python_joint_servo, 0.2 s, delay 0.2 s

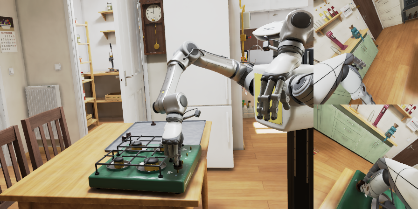R joints 117 17 -128 77 -22 13 160, 632 188 105, -1 2 -100, 55 83 1, 0, tips 17 39 134, 18 60 135, 7 48 68, -11 47 60. L joints 40 129 -32 121 95 -61 58, 472 571 352, 0 -1 -100, -85 -53 1, 104, tips 9 10 133, 25 -112 135, 6 -113 135, -11 -113 131. Torso joints 589. Base. Camera 960 1299 539, -23 -96 -18, -97 25 -8
right.servo_j([2.040, 0.304, -2.241, 1.341, -0.383, 0.230, 2.787])
right.gripper.move(0.000)
right.move_thumb(0.017, 0.039, 0.134)
right.move_index(0.018, 0.060, 0.135)
right.move_middle(0.007, 0.048, 0.068)
right.move_ring(-0.011, 0.047, 0.060)
left.servo_j([0.693, 2.259, -0.558, 2.115, 1.662, -1.072, 1.019])
left.gripper.move(0.104)
left.move_thumb(0.009, 0.010, 0.133)
left.move_index(0.025, -0.112, 0.135)
left.move_middle(0.006, -0.113, 0.135)
left.move_ring(-0.011, -0.113, 0.131)
torso.move(0.589)
base.move(0.000, 0.000, 0.000)

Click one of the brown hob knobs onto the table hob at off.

right.servo_j([2.045, 0.302, -2.247, 1.340, -0.383, 0.230, 2.788])
right.move_thumb(0.020, 0.065, 0.123)
right.move_index(0.023, 0.034, 0.123)
right.move_middle(0.007, 0.048, 0.067)
left.servo_j([0.694, 2.260, -0.559, 2.115, 1.663, -1.071, 1.018])
